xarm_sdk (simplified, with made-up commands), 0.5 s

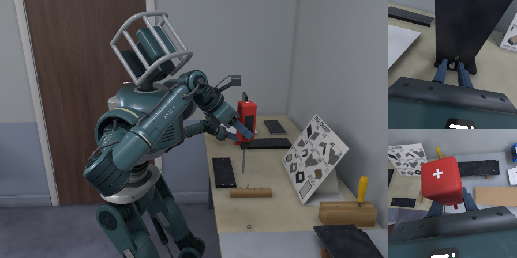R 429 -190 473, 58 42 -70, 58 -81 0, 42. L 181 757 43, 84 38 -38, 40 -91 -2, 25. Base. Camera 617 -1070 829, -33 87 -36, 93 36 -1
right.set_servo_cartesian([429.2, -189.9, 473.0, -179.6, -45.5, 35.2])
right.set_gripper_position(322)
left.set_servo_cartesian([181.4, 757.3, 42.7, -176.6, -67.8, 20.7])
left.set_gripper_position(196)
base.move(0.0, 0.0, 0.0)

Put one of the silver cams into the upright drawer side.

right.set_servo_cartesian([428.7, -189.9, 473.9, -179.6, -45.6, 35.3])
right.set_gripper_position(247)
left.set_servo_cartesian([187.9, 760.9, 36.6, -176.1, -67.7, 20.4])
